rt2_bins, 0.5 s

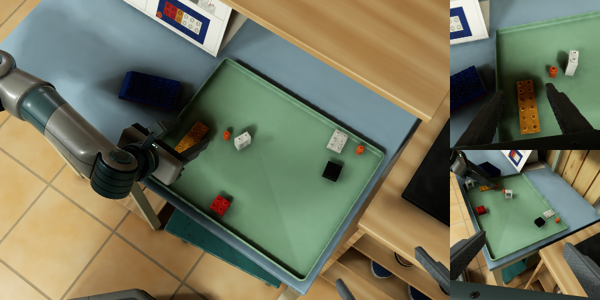R 529 -356 244, 41 64 -65, 84 -54 0, 128. L 592 96 47, 71 -1 -71, -2 -100 0, 68. Camera 293 -239 1140, 27 22 -94, 59 -81 -2

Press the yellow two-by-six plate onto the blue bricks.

0 128 128 128 128 128 128 0 128 128 115 128 128 128 152
